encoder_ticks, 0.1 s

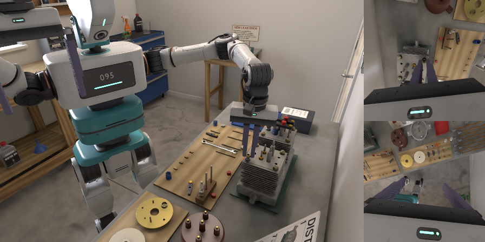R joints 151 28 -121 75 -41 107 -140, 420 -200 461, 0 0 -100, 0 -100 0, 128. L joints 108 41 -108 75 -76 87 160, 552 291 174, 0 0 -100, -78 -63 0, 13. Torso joints 388. Base. Camera 953 -205 652, -73 46 -50, 55 83 -5
3771,2363,666,2901,1587,3267,452,128,3272,2520,818,2904,1187,3041,3871,13,388,0,0,2048

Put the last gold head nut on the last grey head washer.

3771,2363,666,2901,1587,3267,452,128,3268,2521,817,2907,1185,3035,3872,0,388,0,0,2048
